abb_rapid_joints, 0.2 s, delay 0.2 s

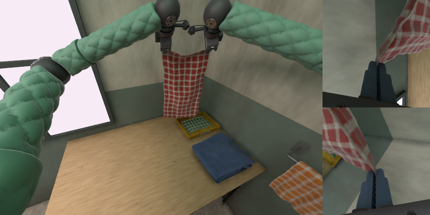R joints 102 38 -76 108 58 -97 -31, 844 -136 711, 72 -13 -68, 69 11 72, 2. L joints 98 33 -68 110 58 -105 -16, 809 85 711, 70 11 -70, -69 -11 -71, 2. Torso joints 845. Base. Head 8 35. Camera 155 12 820, 81 11 -58, 14 -99 0
T_ROB_R: MoveAbsJ [102.4,38.4,-75.8,107.7,58.5,-96.9,-30.9], vmax, fine, tool0;
T_ROB_R: g_MoveTo 2.2;
T_ROB_L: MoveAbsJ [97.6,33.2,-68.4,109.6,57.6,-104.6,-16.0], vmax, fine, tool0;
T_ROB_L: g_MoveTo 1.9;
Set_torso [844.6];
Set_base [0.0,0.0,0.0];
Set_head [7.9,35.0];

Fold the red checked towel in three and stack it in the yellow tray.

T_ROB_R: MoveAbsJ [100.2,39.1,-76.0,102.6,57.9,-91.5,-38.0], vmax, fine, tool0;
T_ROB_R: g_MoveTo 4.9;
T_ROB_L: MoveAbsJ [96.7,29.4,-70.1,104.2,55.2,-104.5,-14.5], vmax, fine, tool0;
T_ROB_L: g_MoveTo 0.0;
